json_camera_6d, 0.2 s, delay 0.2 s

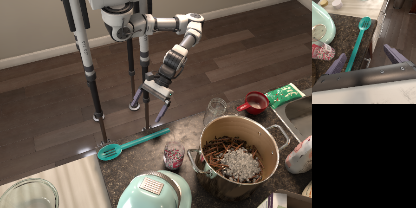R -40 28 1049, -48 86 17, -79 -50 36, 110. Camera 941, 2 -61 -79
{"arm": {"position": [-0.040, 0.028, 1.049], "rotation": [-0.394, -0.040, -0.918, -0.785, -0.505, 0.359], "gripper": 0.110}}

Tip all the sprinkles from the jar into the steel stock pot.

{"arm": {"position": [0.022, 0.096, 1.024], "rotation": [-0.088, -0.174, -0.981, -0.975, -0.188, 0.121], "gripper": 0.110}}
